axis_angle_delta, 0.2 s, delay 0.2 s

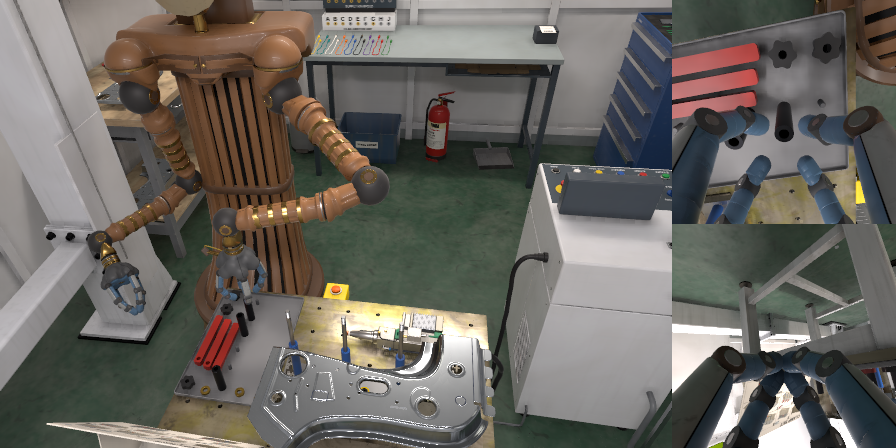R 467 -279 -6, 58 58 -58, -7 74 67, 6, tips 0 -14 178, 11 -2 179, 1 11 178, -11 -1 179. L 490 142 132, 0 0 -100, -86 -51 0, 49, tips 0 34 179, 35 0 179, 0 -35 179, -35 0 179. Base. Camera 1513 615 1233, -78 -12 -62, -12 99 -5

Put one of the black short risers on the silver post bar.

right position: 0.0 0.0 0.0; gripper: 0.0; thumb: 0.0 0.3 -0.1; index: -0.4 -0.1 -0.2; middle: 0.0 -0.4 -0.2; ring: 0.4 0.1 -0.2
left position: 0.1 0.1 -0.6; rotation: -0.98 -0.07 0.16 0.1; gripper: 4.3; thumb: 0.0 -0.4 0.0; index: -0.5 0.0 0.0; middle: 0.0 0.5 0.0; ring: 0.5 0.0 0.0
base: 0.0 0.0 0.0
